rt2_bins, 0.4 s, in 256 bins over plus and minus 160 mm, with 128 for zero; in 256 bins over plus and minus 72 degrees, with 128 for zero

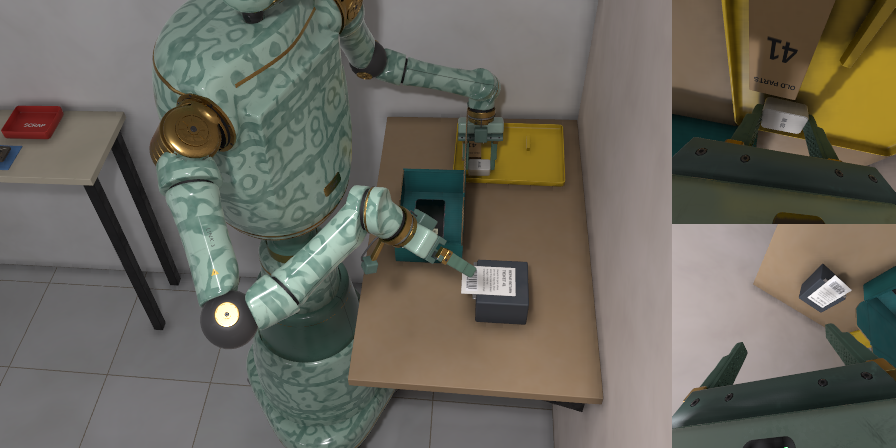R 449 -89 332, 51 39 -76, -84 40 -36, 110. L 279 452 24, 15 -32 -94, 91 41 0, 55. Base. Camera 827 -888 1424, -41 53 -74, 85 52 -10

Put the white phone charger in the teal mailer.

0 128 128 128 128 128 128 0 127 128 161 128 128 128 138 128 128 128
